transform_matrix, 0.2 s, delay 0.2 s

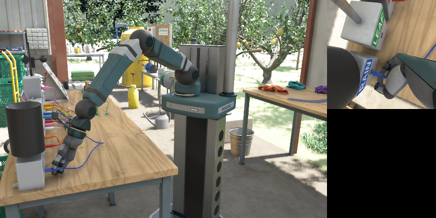R 777 -76 31, 84 28 -46, -31 -47 -83, 1, tips 18 34 106, 19 57 108, 6 44 66. Base. Camera 1286 722 482, -79 -55 -25, -57 82 1
matrix: 0.447 -0.305 0.841 0.777 -0.840 -0.465 0.278 -0.076 0.307 -0.831 -0.464 0.031; gripper: 0.001; thumb: 0.018 0.034 0.106; index: 0.019 0.057 0.108; middle: 0.006 0.044 0.066
base: 0.000 0.000 0.000

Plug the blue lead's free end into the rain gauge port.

matrix: 0.446 -0.306 0.841 0.780 -0.840 -0.467 0.276 -0.079 0.308 -0.830 -0.465 0.035; gripper: 0.000; thumb: 0.022 0.063 0.086; index: 0.026 0.029 0.086; middle: 0.006 0.045 0.064
